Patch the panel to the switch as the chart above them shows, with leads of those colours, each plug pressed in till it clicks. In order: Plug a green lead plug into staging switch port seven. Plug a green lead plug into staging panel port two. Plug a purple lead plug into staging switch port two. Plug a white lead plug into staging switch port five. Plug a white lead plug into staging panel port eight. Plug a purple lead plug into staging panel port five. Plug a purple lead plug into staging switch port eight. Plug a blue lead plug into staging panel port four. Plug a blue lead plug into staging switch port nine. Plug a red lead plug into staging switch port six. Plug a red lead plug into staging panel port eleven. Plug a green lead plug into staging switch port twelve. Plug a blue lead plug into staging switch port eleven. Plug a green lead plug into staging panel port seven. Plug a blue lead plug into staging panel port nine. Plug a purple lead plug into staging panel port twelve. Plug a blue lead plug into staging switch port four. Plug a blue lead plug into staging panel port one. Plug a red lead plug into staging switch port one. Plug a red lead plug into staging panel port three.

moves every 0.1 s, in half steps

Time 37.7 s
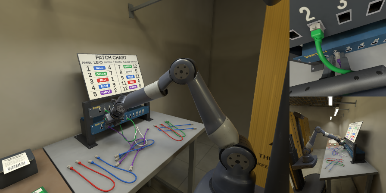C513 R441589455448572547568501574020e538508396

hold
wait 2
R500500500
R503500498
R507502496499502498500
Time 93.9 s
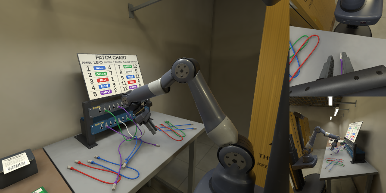C513 R512592433559579482472499404024e540509402

R502546496495504484500
R504524499497502492500
hold
hold
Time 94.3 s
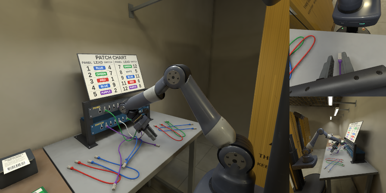C513 R512599432565573479469499405024e534514405

hold
hold
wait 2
R504498499
hold
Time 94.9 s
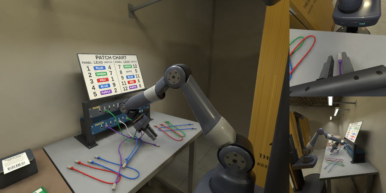C513 R512598432564573479470499405024e535513405

hold
hold
R502506499499504498497
R502516499499508496500
R501524502498512494500
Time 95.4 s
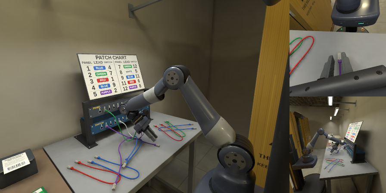C513 R512601432565572476466499406021e534515406

R501526502498514494500
R503526501499512496500
R503524498499508498500
R502524499
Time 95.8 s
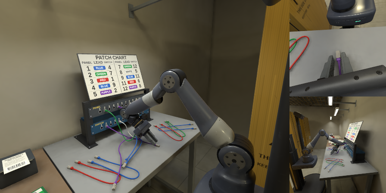C513 R512607432565570470458499409021e531519410

R503520501
R503512501
hold
hold
R502504499
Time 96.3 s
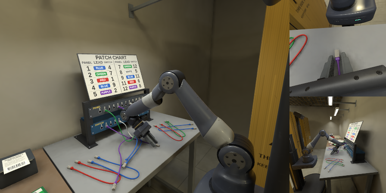C513 R512609433565570470458499409021e530520411

R503504501500500500479
hold
hold
R503506498
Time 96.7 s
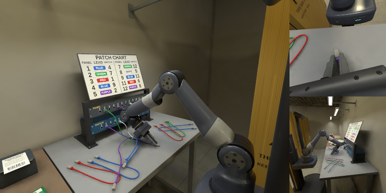C513 R512609433565569469458499409011e530520411

hold
hold
R506486498504502507500
R512464500506502513500
R520442501505494516500
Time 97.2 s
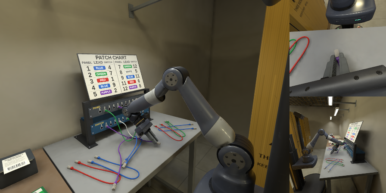C513 R513604433561574471458499409011e533516409

R527436501505482516500
R534448504504464509500
R539466505501448502500
R543478507501440497500
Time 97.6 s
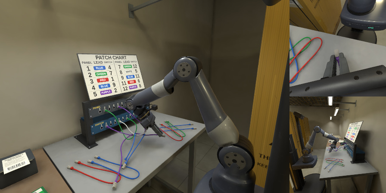C513 R521594434562578491487499401011e543506400

R543480508501438497500
R537482512501438497500
R527486516499438496500
R516490521499440496500
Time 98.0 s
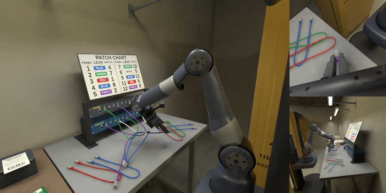C513 R528591437561576522534499406011e552500391

R506494524502440496500
R501494528502440496500
R500494529502440496500
R499496527503440498500
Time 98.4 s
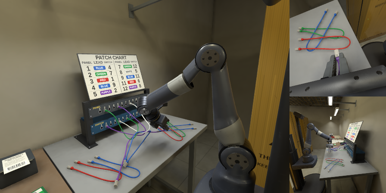C513 R528590443547574548572499431011e559497386

R497496528503438498500
R492496532502438499500
R487496535502440499500
R481496541503440501500
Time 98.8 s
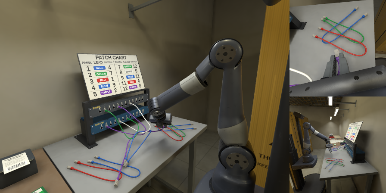C513 R525589450521572566596499471011e569494381

R476496547501440502500
R474496548498438501500
R471496548498438501500
R472498545498440501500
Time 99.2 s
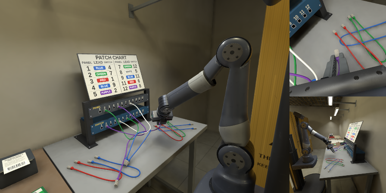C513 R519589460489572568599499517011e576493379

R471498543498442501500
R467496541499452503500
R463494539501464502500
R459494536501468502500
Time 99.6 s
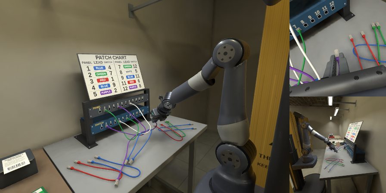C513 R511588469466572560587500549011e575494383

R449496538500468500500
R438496541502470499500
R433498539503472501500
R433498537501474502500
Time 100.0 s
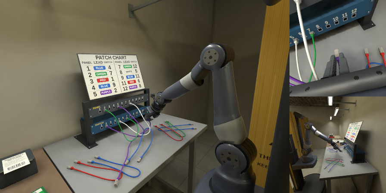C513 R497588477454572552575500567011e568496392

R442500531502478503500
R449502524505482504500
R452502522505488504500
R453504519504490507500
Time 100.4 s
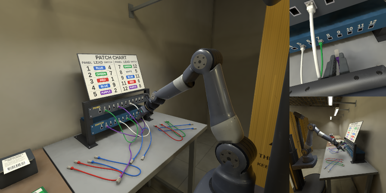C513 R485588483446569548566500575011e561499400

R456506517504490507500
R462504515506492506500
R475500509
hold
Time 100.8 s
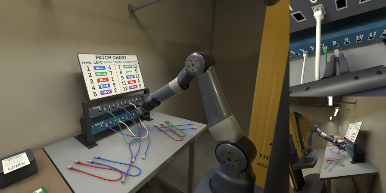C513 R478589486441565548563499578011e557502405

hold
hold
R498498501500498500500
R495496503501496502500
R493494507
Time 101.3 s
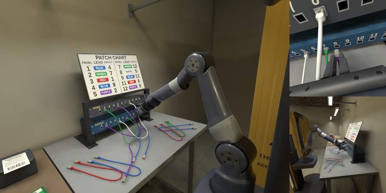C513 R478589486440565547561499579011e557503405

R492494510
R492496510
R493498507
R495504503
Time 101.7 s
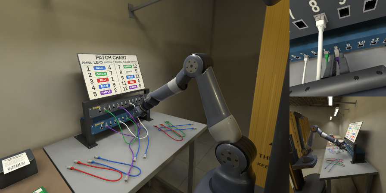C513 R476588488440565547561499579011e556503407

R499508503
R503506508
R504502509499500498500
R500498507498504497500
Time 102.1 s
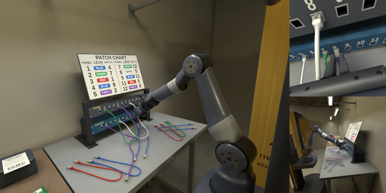C513 R476589489440565546561499579011e555504408

R495496503496508493500
R492496503495512492500
R491496504493514493500
R493496504494508494500
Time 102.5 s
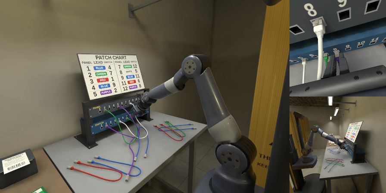C513 R475588489448571548567499574011e553504407

hold
hold
hold
R495498503
R493498507
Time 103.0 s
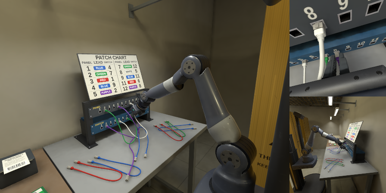C513 R475588489449572547567499574011e553505407

R488498510
R482498517
R479498519
R479498519
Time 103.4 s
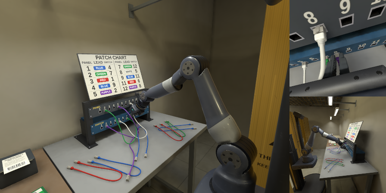C513 R474588490450572547567499574011e552506409

R482498517
R485498514502500503500
R493498507
R498498501
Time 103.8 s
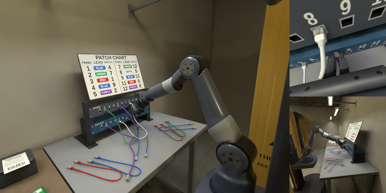C513 R474588491449572548568499574011e552506408

R500498500
R500498500
hold
hold
R500498500500500500510
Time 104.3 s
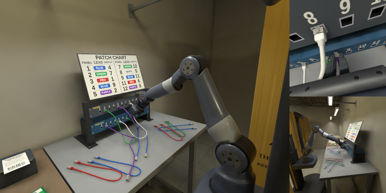C513 R474588491449571548568499574011e552505408

R500498500500500500509
R500498500
hold
R507492496
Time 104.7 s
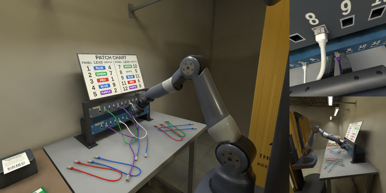C513 R473588490449571548568499574019e552505408

R519476485
R527456475
R531436470
R530424473
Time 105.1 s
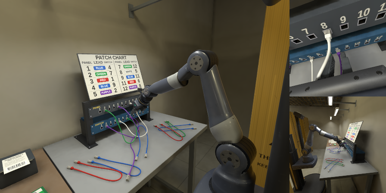C513 R479577485449571548568499574019e558501402

R525414479
R516416477500494500500
R512420468499486498500
R510438453498470497503
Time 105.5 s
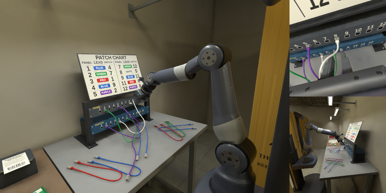C513 R483560479446572543562499579020e566496393

R503466436495452496500
R499488426494442494500
R497500423495438492500
R500510423496438491500
